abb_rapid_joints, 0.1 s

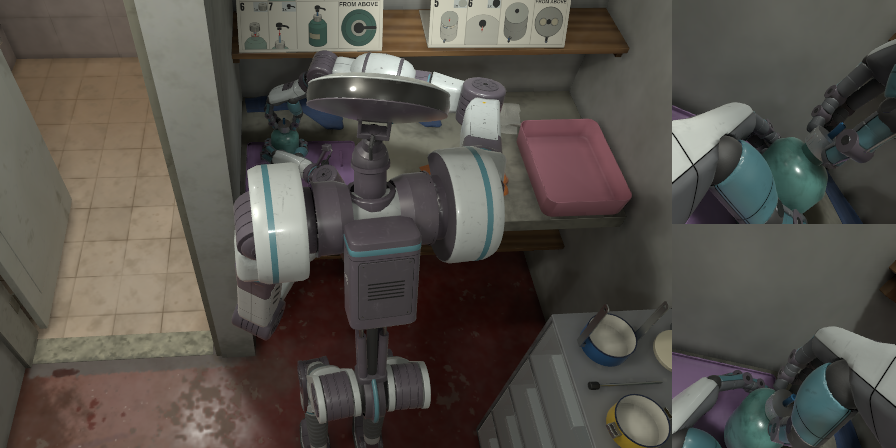R joints 94 27 -84 94 72 -53 5, 717 111 154, -1 0 -100, 46 89 0, 32, tips 21 30 153, 34 82 155, 9 83 155. L joints 26 7 -33 104 -62 -75 150, 711 109 69, 95 -5 -31, -5 -100 0, 82, tips 22 -9 153, 30 -110 155, 6 -112 155. Torso joints 491. Base. Camera -676 232 1480, 59 -13 -80, -16 -99 4
T_ROB_R: MoveAbsJ [94.4,26.7,-84.1,94.4,71.8,-52.5,5.2], vmax, fine, tool0;
T_ROB_R: g_MoveTo 31.7;
T_ROB_R: Set_thumb [21.1,30.4,153.1];
T_ROB_R: Set_index [33.8,82.4,154.6];
T_ROB_R: Set_middle [9.0,82.6,154.6];
T_ROB_L: MoveAbsJ [26.3,6.5,-32.7,103.8,-62.1,-74.8,149.8], vmax, fine, tool0;
T_ROB_L: g_MoveTo 81.8;
T_ROB_L: Set_thumb [21.6,-8.5,153.5];
T_ROB_L: Set_index [29.9,-109.8,154.7];
T_ROB_L: Set_middle [5.8,-111.6,154.6];
Set_torso [491.2];
Set_base [0.0,0.0,0.0];

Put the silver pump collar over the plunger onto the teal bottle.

T_ROB_R: MoveAbsJ [86.6,25.2,-75.6,99.2,50.9,-64.0,29.6], vmax, fine, tool0;
T_ROB_R: g_MoveTo 29.6;
T_ROB_R: Set_thumb [21.9,32.7,153.1];
T_ROB_R: Set_index [33.6,83.2,154.3];
T_ROB_R: Set_middle [9.0,81.6,154.6];
T_ROB_L: MoveAbsJ [26.3,6.5,-32.7,103.7,-62.2,-74.8,149.8], vmax, fine, tool0;
T_ROB_L: g_MoveTo 67.0;
T_ROB_L: Set_thumb [21.7,-24.3,153.2];
T_ROB_L: Set_index [29.7,-99.7,155.6];
T_ROB_L: Set_middle [5.8,-105.4,154.5];
Set_base [0.0,0.1,0.0];
